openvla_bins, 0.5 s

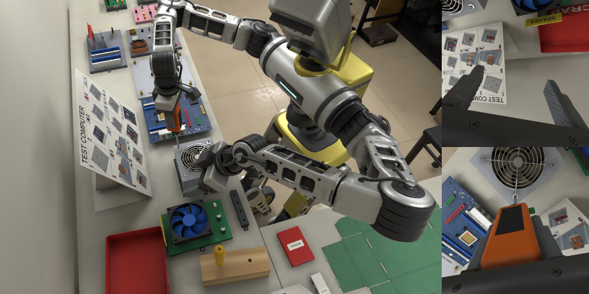R -145 -87 1003, 0 60 80, -19 78 -59, 42. L -68 79 829, -62 34 70, -24 77 -59, 80. Base. Camera 996, -1 -60 -80

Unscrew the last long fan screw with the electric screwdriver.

128 128 127 128 128 128 74 128 128 128 128 128 128 185 128 128 128
